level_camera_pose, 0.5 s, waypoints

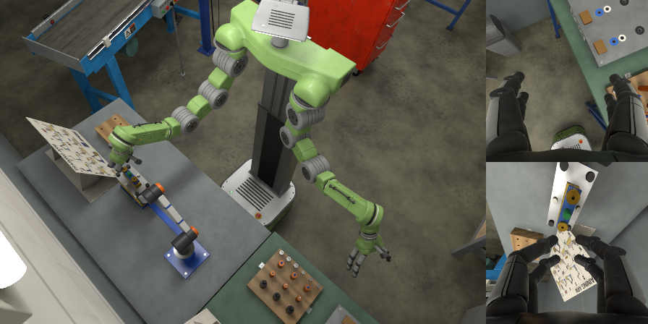R -481 1227 710, -31 94 14, -40 0 -92, 26, tips 18 -21 147, 18 21 146, -18 20 146, -18 -20 147. L 524 1244 298, 23 87 -44, -92 5 -38, 126, tips 18 74 147, 18 -74 147, -18 -74 147, -18 74 147. Base. Camera 1505, 3 86 51, 100 -4 0
R380807427469594514460500408026t500500500i500500500m500500500r500500500 L631811325523587456408505462126t500500500i500500500m500500500r500500500 B500500500

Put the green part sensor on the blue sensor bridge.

R380794427469594514460500408025m500501500 L631811324523587456407506463126
